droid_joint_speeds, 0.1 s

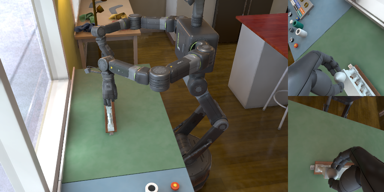R joints 86 31 -84 67 99 -98 -113, 531 -215 1031, 32 -18 -93, -81 46 -37, 22, tips 15 28 124, 24 66 125, 6 66 125, -10 40 61, -21 39 55. L joints 90 36 -91 80 79 -99 129, 536 229 1029, -3 -38 -93, -6 -92 38, 23, tips 16 -28 124, 24 -66 125, 6 -65 125, -10 -40 61, -21 -39 55. Torso joints 377. Base. Camera 513 1375 1893, -12 -80 -59, -99 15 0

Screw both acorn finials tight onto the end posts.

[-0.08, 0.12, 0.14, 0.09, -0.07, 0.38, 1.74, 0.93, 0.006, 0.009, -0.010, 0.000, 0.000, 0.000, 0.000, 0.000, 0.000, 0.000, 0.000, 0.000, -0.005, 0.003, -0.013, 0.00, 0.10, 0.04, 0.08, -0.16, 0.38, -1.85, 0.91, 0.000, 0.000, 0.000, 0.000, 0.000, 0.000, 0.000, 0.017, 0.006, 0.000, 0.000, 0.000, 0.000, 0.000, 0.000, -0.004, 0.000, 0.000, 0.00]
